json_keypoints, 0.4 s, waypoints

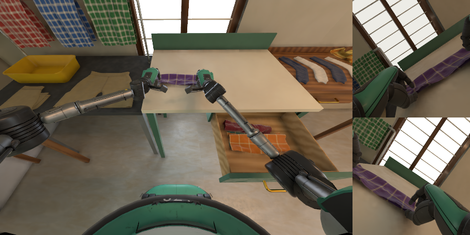R 667 -115 875, 57 11 -82, 82 1 57, 6, tips 15 32 124, 15 62 125, 6 43 74, -10 40 66, -21 39 59. L 677 98 877, 56 -17 -81, -81 9 -57, 4, tips 15 -32 124, 16 -60 125, 6 -43 74, -10 -40 66, -21 -39 59. Base. Head 0 48. Camera 127 0 1296, 58 0 -82, 0 -100 0
{"right": {"points": [598.6, -128.4, 973.3, 656.1, -114.9, 868.0, 677.2, -114.6, 882.8], "thumb": [14.9, 31.9, 124.5], "index": [15.4, 62.4, 125.4], "middle": [6.2, 43.0, 73.9], "ring": [-10.0, 39.9, 65.9], "little": [-21.5, 39.0, 59.4]}, "left": {"points": [610.4, 118.0, 974.8, 667.1, 98.7, 870.1, 687.0, 96.4, 884.2], "thumb": [15.1, -32.0, 123.8], "index": [15.7, -59.6, 124.8], "middle": [6.2, -43.4, 73.8], "ring": [-9.8, -40.3, 65.6], "little": [-21.1, -39.1, 59.3]}, "base": [0.0, 0.0, 0.000], "head": [0.001, 0.839]}

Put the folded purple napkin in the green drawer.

{"right": {"points": [596.5, -128.2, 972.8, 656.4, -114.7, 869.2, 672.8, -114.5, 880.6], "thumb": [14.9, 36.6, 124.4], "index": [15.7, 58.5, 125.5], "middle": [6.2, 44.0, 73.9], "ring": [-10.0, 40.9, 66.0], "little": [-21.3, 39.0, 59.5]}, "left": {"points": [609.3, 118.0, 973.2, 667.8, 98.6, 869.8, 684.1, 96.7, 881.3], "thumb": [15.1, -37.5, 123.1], "index": [15.8, -56.1, 124.5], "middle": [6.0, -43.5, 74.1], "ring": [-9.8, -40.4, 66.1], "little": [-20.8, -39.3, 58.9]}}
